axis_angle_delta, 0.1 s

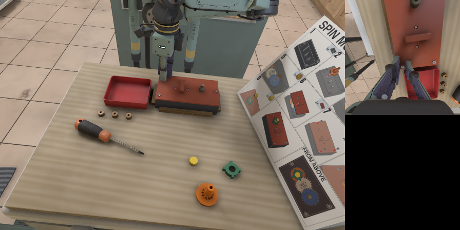R 517 68 80, 0 0 -100, 100 -9 0, 14. Base. Camera 1032 135 516, -63 -3 -78, -14 99 7

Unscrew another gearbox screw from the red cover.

position: 0.3 -0.1 0.0; rotation: -0.02 0.00 -1.00 30.1
